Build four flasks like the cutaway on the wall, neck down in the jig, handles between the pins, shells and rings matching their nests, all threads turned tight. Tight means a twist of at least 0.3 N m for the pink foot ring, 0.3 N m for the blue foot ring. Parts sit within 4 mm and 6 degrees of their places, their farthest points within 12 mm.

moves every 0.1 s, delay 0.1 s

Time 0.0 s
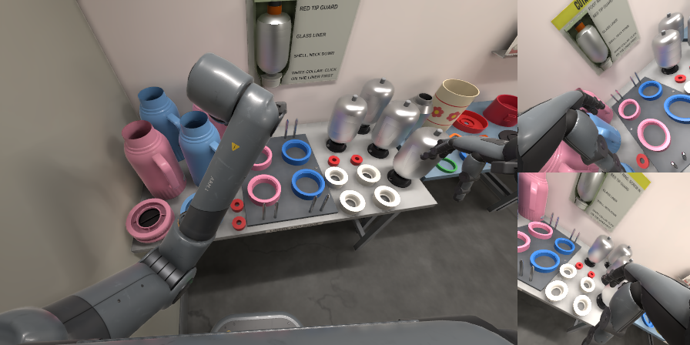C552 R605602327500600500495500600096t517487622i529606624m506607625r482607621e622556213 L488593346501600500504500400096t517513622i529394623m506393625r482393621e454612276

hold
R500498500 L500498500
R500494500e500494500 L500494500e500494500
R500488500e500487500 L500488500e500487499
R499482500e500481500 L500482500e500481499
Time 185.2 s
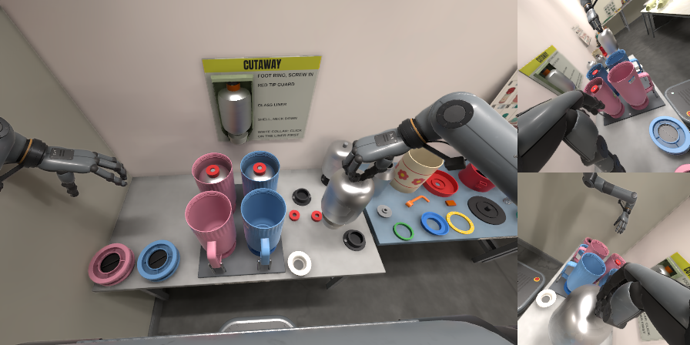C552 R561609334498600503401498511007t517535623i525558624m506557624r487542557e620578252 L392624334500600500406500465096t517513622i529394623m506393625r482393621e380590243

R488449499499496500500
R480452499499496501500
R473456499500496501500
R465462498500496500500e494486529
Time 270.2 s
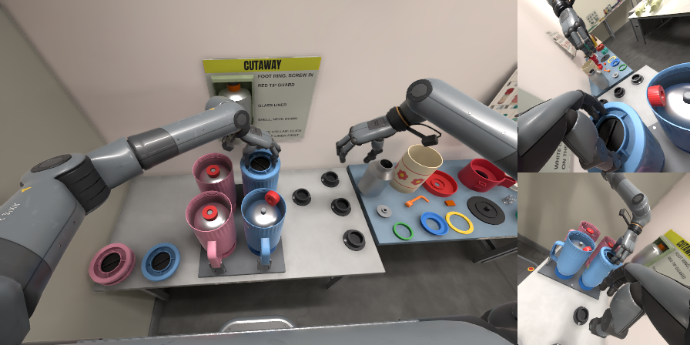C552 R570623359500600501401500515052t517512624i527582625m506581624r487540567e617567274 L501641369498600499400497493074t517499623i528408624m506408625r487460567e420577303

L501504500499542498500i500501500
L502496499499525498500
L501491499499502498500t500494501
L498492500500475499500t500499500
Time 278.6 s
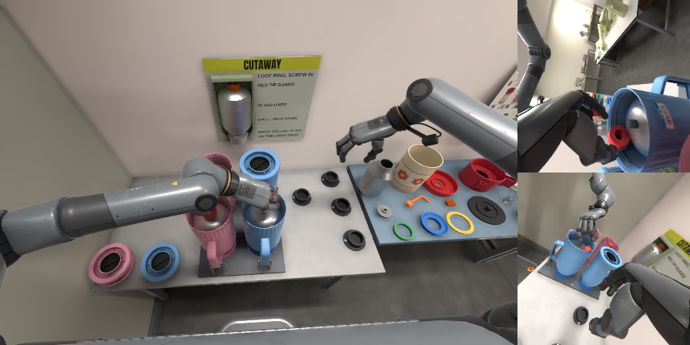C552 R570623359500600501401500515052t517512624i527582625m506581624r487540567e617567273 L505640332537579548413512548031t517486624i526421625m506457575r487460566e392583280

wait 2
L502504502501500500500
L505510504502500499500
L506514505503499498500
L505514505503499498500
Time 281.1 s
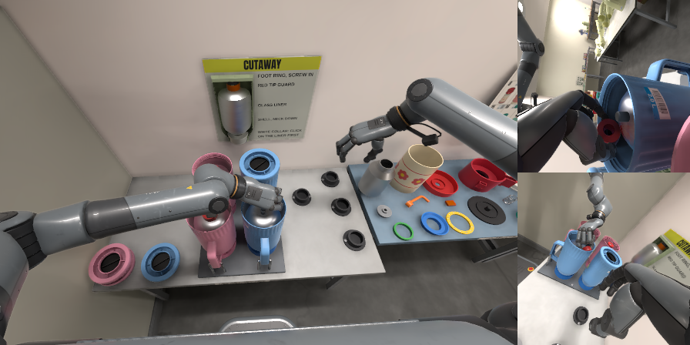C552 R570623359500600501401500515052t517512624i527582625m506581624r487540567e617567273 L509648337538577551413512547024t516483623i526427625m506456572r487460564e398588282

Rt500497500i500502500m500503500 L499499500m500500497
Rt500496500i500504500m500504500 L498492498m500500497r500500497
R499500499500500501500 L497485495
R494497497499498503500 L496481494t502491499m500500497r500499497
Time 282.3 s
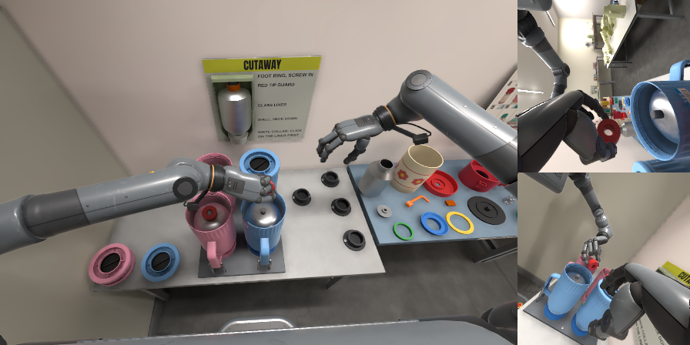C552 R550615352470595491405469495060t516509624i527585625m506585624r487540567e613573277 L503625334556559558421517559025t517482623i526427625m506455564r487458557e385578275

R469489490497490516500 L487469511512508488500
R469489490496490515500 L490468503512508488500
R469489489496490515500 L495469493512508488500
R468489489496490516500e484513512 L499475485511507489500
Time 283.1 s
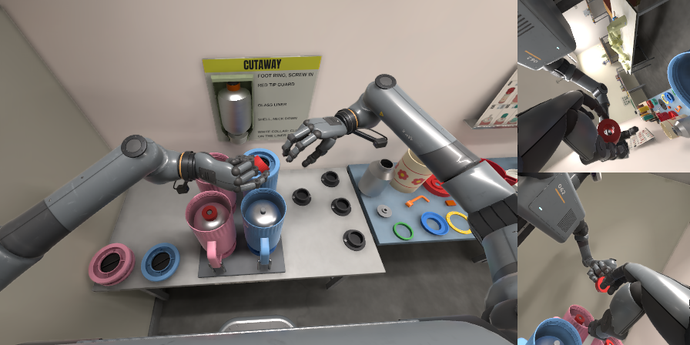C552 R522604342437570467435429473060t516509624i527585625m506585624r487540567e600586287 L499602330582517555442518580025t517482623i526427625m506455564r487458557e386593260

R474492491497492512500 L500514498503503496500e514519491
R480493493498494509500 L500508499502502498500e508510496
R486495495499496507500 Le503504499
R493497497
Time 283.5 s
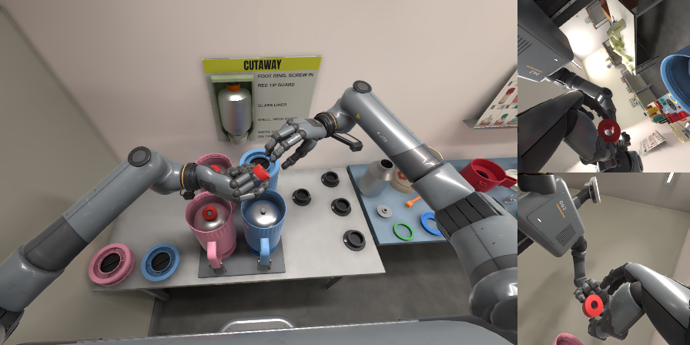C552 R511601338430557456452418470060t516509624i527585625m506585624r487540567e591591290 L499607329585508553447517583025t517482623i526427625m506455564r487458557e391601255

R498499499500499501500
hold
hold
hold
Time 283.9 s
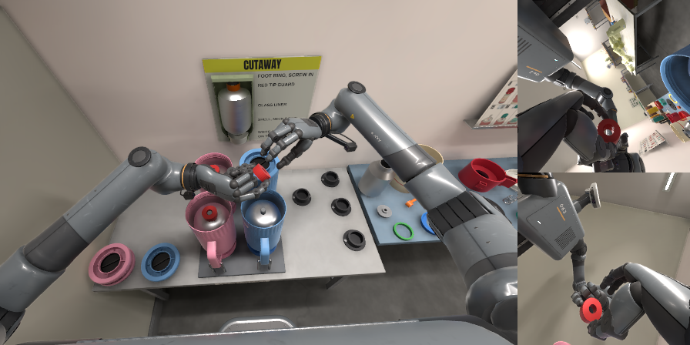C552 R509600337430554454455416469060t516509624i527585625m506585624r487540567e589591291 L499606329585508553447517583025t517482623i526427625m506455564r487458557e391601255

R494506495500502501500t500501500
R487512490501504502500t501506500i500498500m500498500r500500499
R486513488501504502500t500503500r500499500
R488510490501503501500t500503500i500499500r500500499
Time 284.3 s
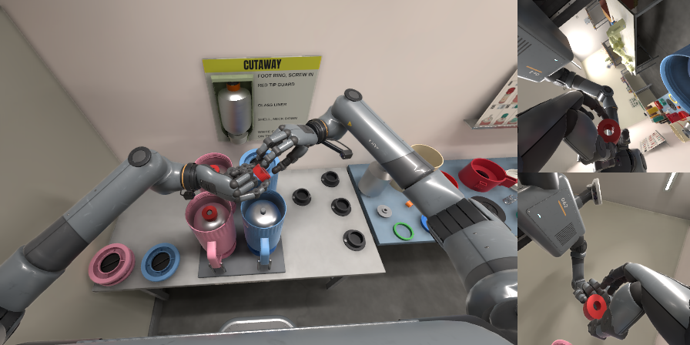C552 R505603335427553457456415470057t517511624i527585625m506584624r487540566e590594289 L499606329585508553447517583025t517482623i526427625m506455564r487458557e391601255

R493506495501502501500t500508500i500496500m500495500r500500499
R497502499t500501500i500499500m500499500r500501500
R500500500t500498500i500498500r500500501
Rm500501500
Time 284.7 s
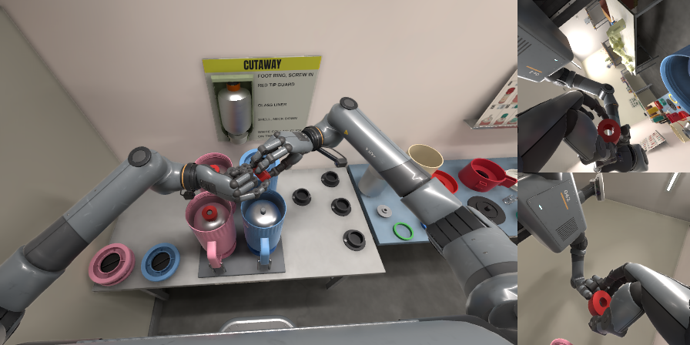C552 R502605333425553459456415470049t517516624i527582625m506581624r487540566e590596286 L499606329585508553447517583025t517482623i526427625m506455564r487458557e391601256

hold
hold
Rt500505500i500495500m500495500
hold
Rt500505500i500495500m500495500
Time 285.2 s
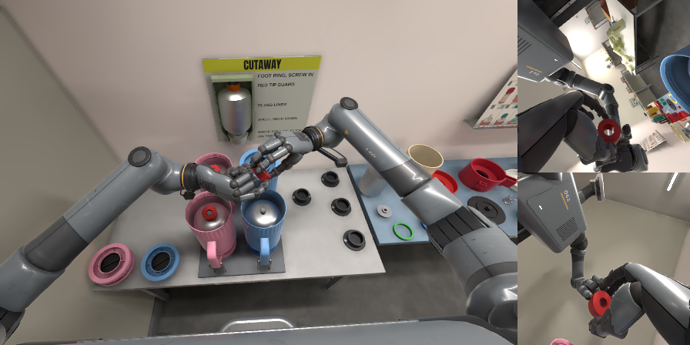C552 R502605333425553459456415470052t517512624i527581625m506581624r487540567e590596286 L499606329585508553447517583025t517482623i526427625m506455564r487458557e391601256

Rt500504500i499495500m500495500
Rt500504500i499494500m500495500
Rt500504500i500499500m500495500
Rt500502500i500498500m500499500
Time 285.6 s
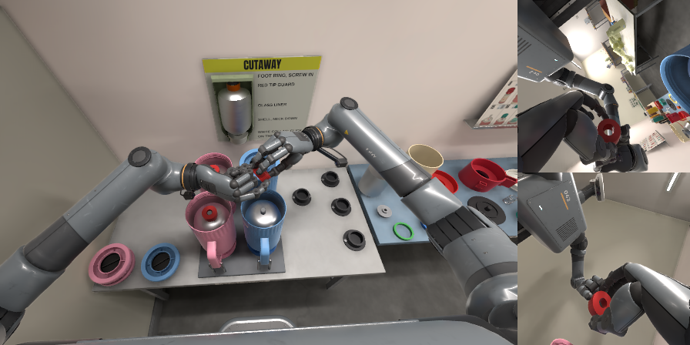C552 R502605333425553459456415470040t517518624i526575625m506575625r487540567e590596286 L499607329585508553447517583025t517483623i526427625m506455564r487458557e391601256

Rt501508499i500495499m500497499r500500498
Rt501514497i499492498m500494498r500500497
Rt501515497i499491498m500493498
Rt501516497i499490498m500491498r500500497
Rr500500497
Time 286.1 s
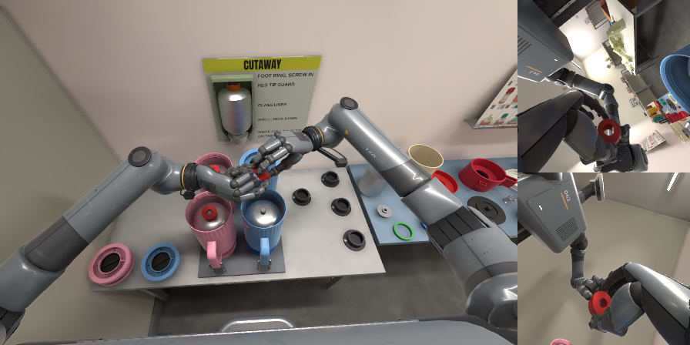C552 R502605333425553459456415470038t517520623i526574625m506574624r487540564e590596286 L499606329585508553447517583025t517483623i526427625m506455564r487458557e391601256

hold
Rm500492498r500500497
hold
hold
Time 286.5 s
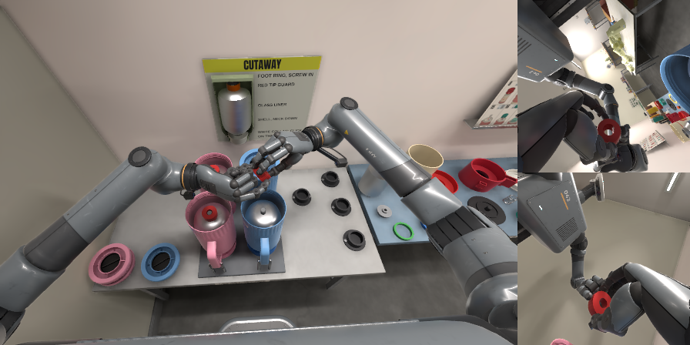C552 R502605333425553459456415470038t517520623i526574625m506574625r487540561e590596286 L499606329585508553447517583025t517483623i526427625m506455564r487458557e391601256

Rr500501497 Lt501495500i499504500
Lt499500500i500501500
Lt500501500i500499500
Lt500502500i500499500
Rr500501499 Lt500502500i500498500
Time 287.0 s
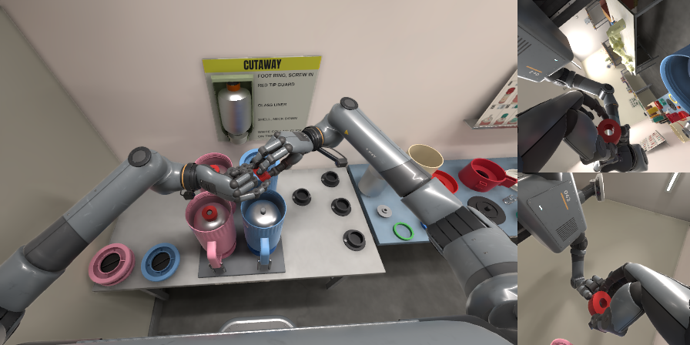C552 R502605333425553459456415470038t517520623i526574625m506574625r487541557e590596286 L499606329585508553447517583027t517484624i526425625m506455564r487458557e391601256

Lt500503500i500497500
Lt500508500i501491500m500501504r500501503
Lt500509500i501490500m500500506r500501505
Li501492500m500500506r500502506
Lm500500506r500501506
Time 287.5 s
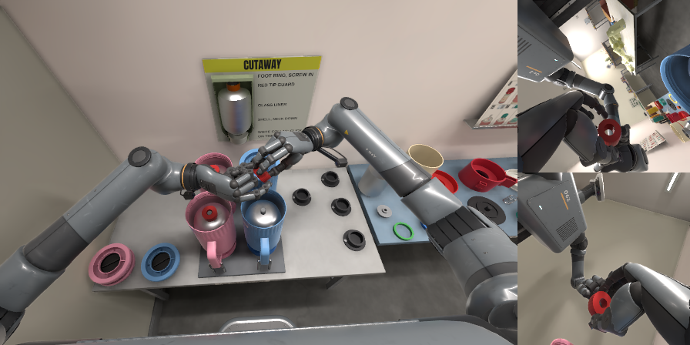C552 R502605333425553459456415470038t517519623i526574625m506573625r487542556e590596286 L499606329585508553447517583037t517491624i527418625m506456567r487459560e391601255

Li500498500m500500505r500500505
hold
Lm500500502
hold
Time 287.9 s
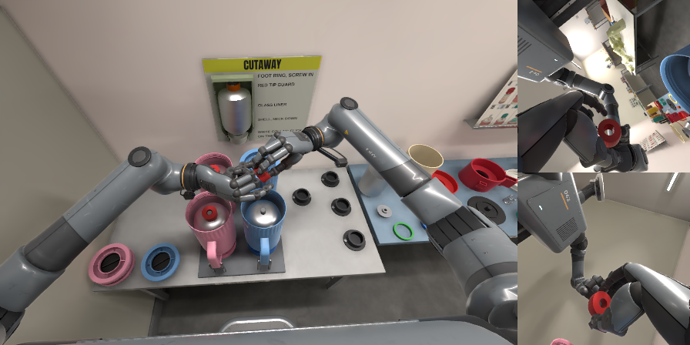C552 R502605333425553459456415470038t517519623i526574625m506573625r487542556e590596286 L499606329585508553447517583043t517494624i527413625m506456574r487460566e391601256

L496503497
L489508493e502507484
R500503499501500498500 L480514489498499501500e500508474
R499508498503500495500 L472518485495497502500e497505467
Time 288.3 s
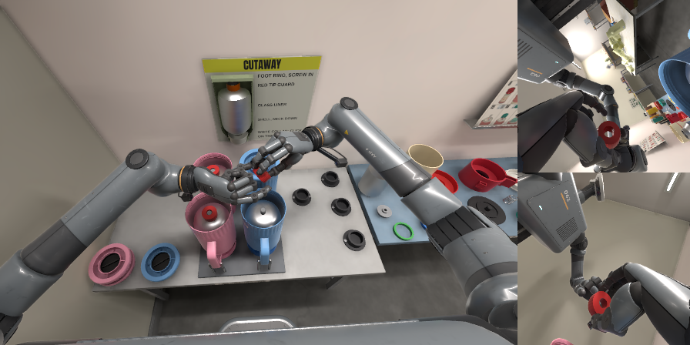C552 R502605333425553459456415470038t517519623i526574625m506573625r487542556e590596286 L497608327585508553447517583043t517495624i527413625m506456574r487459566e391602252

R499512498505499492500 L467518488491494504500e493499467
R499517498507499489500 L465516497488492506500
R499520498508500486500 L466513508486491507500
R499521498509500485500 L467510516485491507500
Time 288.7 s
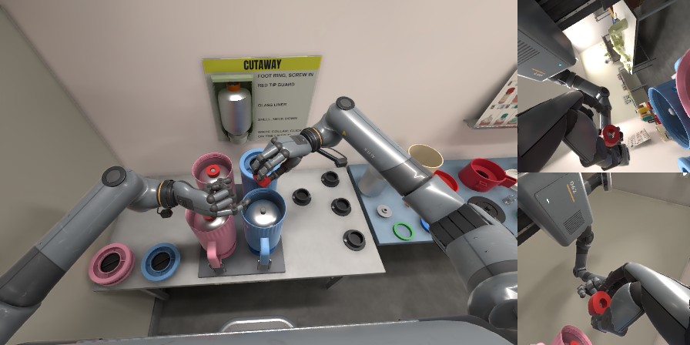C552 R502611332432563463447423464038t517519623i526574625m506573625r487542556e591595287 L483616324579520558439523576043t517495624i527413625m506456574r487459566e388602240

R499520497509499485500 L469506521485491507500
R499519497509499484500 L470503525486491507500e487481511
R499518497509500484500 L471502527486491507500e488480515
R499517497509500485500 L473501528486491507500e490481518
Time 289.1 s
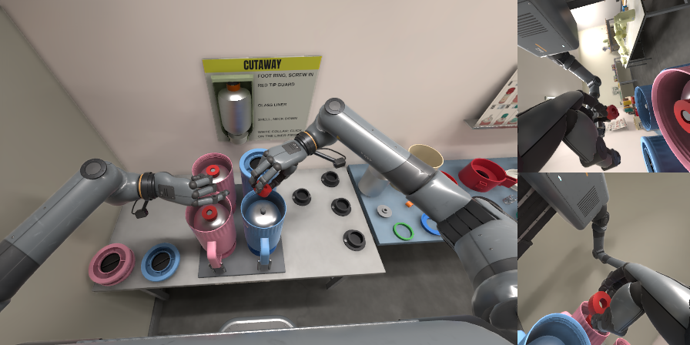C552 R502620331450582472432442455038t517519623i526574625m506573625r487542556e593591288 L469620332568541561427531561043t517495624i527413625m506456574r487459566e383594241

R498516498509500485500 L473500528485490507500e491481518
R498515498509499484500 L471500527485490507500e492481517
R498514498509499484500 L468501523486491507500e493481515
R498514497509499485500 L466500520486491507500e493480513
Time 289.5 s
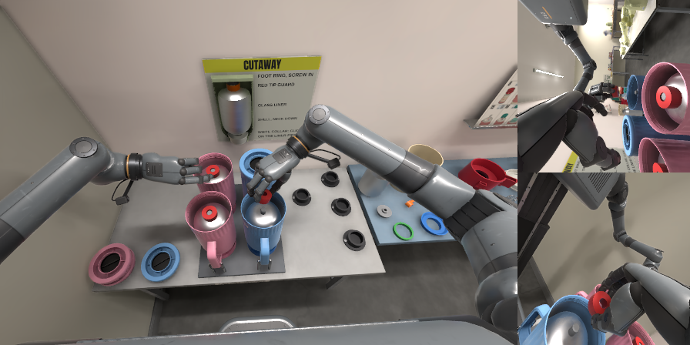C552 R502628331471594483421466449038t517519623i526574625m506573625r487542556e594588290 L456621345554561558416534542043t517495624i527413625m506456574r487459566e379586249

R498513497509500486500 L464500516486491507500e493479510
R498512498509500487500 L463500512486491507500
R498509498507499489500 L463501509486491507500
R499506499504500492500 L462501506485490507500
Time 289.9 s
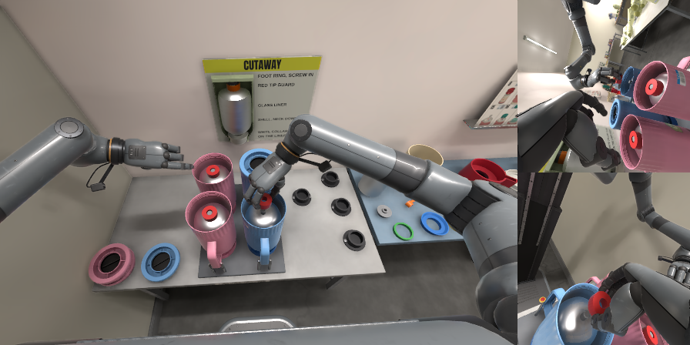C552 R502635331492600496416491446038t517519623i526574625m506573625r487542556e594585293 L440623352539578549408532523043t517495624i527413625m506456574r487459566e376578254

R499503500502500496500 L461501504485490507500
R500501500 L462501502486491507500
R500501499501500500500 L462500500486491507500e496481504
L462501497485491508500
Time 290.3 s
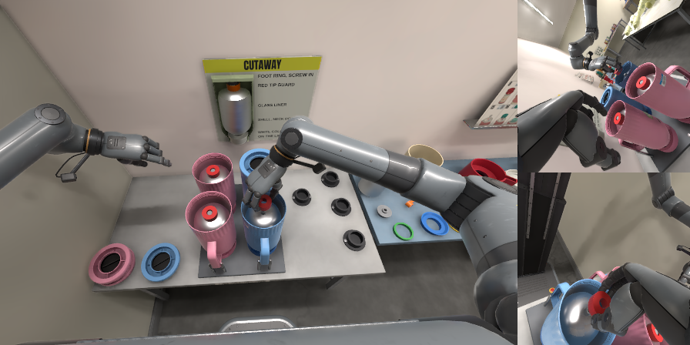C552 R502636330500600500416500445038t517519623i526574625m506573625r487542556e592584294 L423624353524591535403525504043t517495624i527413625m506456574r487459566e374571256

R500500500500500500500 L462501495485491508500
R500499500 L462501494485491507500
L463502494486491507500
L466501495487492506500
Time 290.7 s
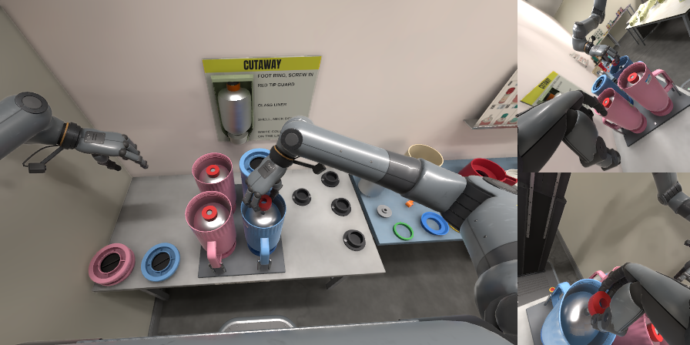C552 R502636330500600501416500445038t517519623i526574625m506573625r487542556e592584294 L405624351510598515402512486043t517495624i527413625m506456574r487459566e373564258

L472501495489494505500
L481500497493496504500
L490501498496497503500
hold
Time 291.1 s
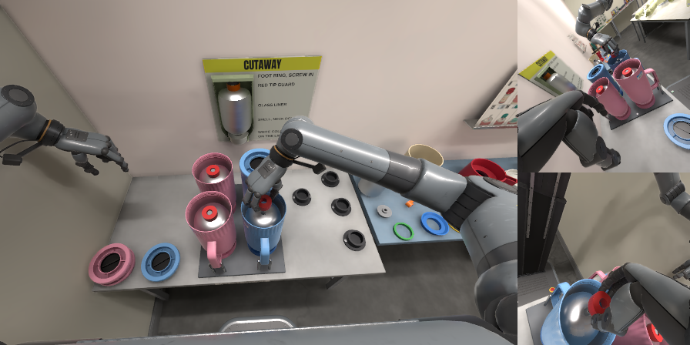C552 R502636330500600501416500445038t517519623i526574625m506573625r487542556e593584294 L393625349502600500403502476043t517495624i527413625m506456574r487459566e374563260

L499500499
hold
hold
hold
R500509499
